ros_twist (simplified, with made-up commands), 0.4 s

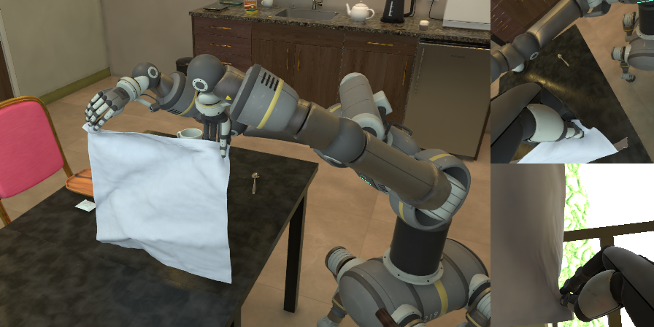R 958 -257 402, 77 4 -64, 31 85 43, 0, tips 12 35 103, 18 41 105, 2 39 106, -11 38 102, -23 40 92. L 729 6 400, 11 24 -96, 55 79 26, 0, tips 13 -40 105, 19 -47 107, 3 -40 106, -10 -38 103, -23 -40 92. Camera 1082 841 865, -39 -79 -48, -90 43 1

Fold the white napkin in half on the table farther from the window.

right_twist: {linear: {x: 0.000, y: 0.000, z: 0.000}, angular: {x: 0.00, y: 0.00, z: 0.00}}
right_gripper: {position: 0.000}
right_thumb: {thumb_x: 0.000, thumb_y: 0.000, thumb_z: 0.000}
right_index: {index_x: 0.000, index_y: 0.000, index_z: 0.000}
right_middle: {middle_x: 0.000, middle_y: 0.000, middle_z: 0.000}
right_ring: {ring_x: 0.000, ring_y: 0.000, ring_z: 0.000}
right_little: {little_x: 0.000, little_y: 0.000, little_z: 0.000}
left_twist: {linear: {x: 0.000, y: 0.000, z: 0.000}, angular: {x: 0.00, y: 0.00, z: 0.00}}
left_gripper: {position: 0.000}
left_thumb: {thumb_x: 0.000, thumb_y: 0.000, thumb_z: 0.000}
left_index: {index_x: 0.000, index_y: 0.000, index_z: 0.000}
left_middle: {middle_x: 0.000, middle_y: 0.000, middle_z: 0.000}
left_ring: {ring_x: 0.000, ring_y: 0.000, ring_z: 0.000}
left_little: {little_x: 0.000, little_y: 0.000, little_z: 0.000}
